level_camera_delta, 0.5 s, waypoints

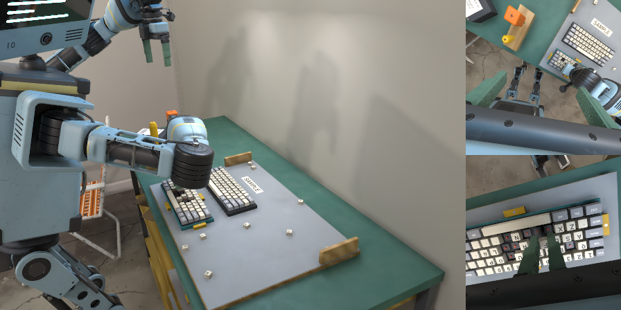R -220 587 1031, -15 99 -7, -40 1 92, 14. L -263 200 1197, 0 100 0, 66 0 -75, 110. Base. Camera 1516, -2 43 90, 100 5 0

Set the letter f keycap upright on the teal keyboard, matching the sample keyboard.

R502504500500502500495 L500500500 B500500500
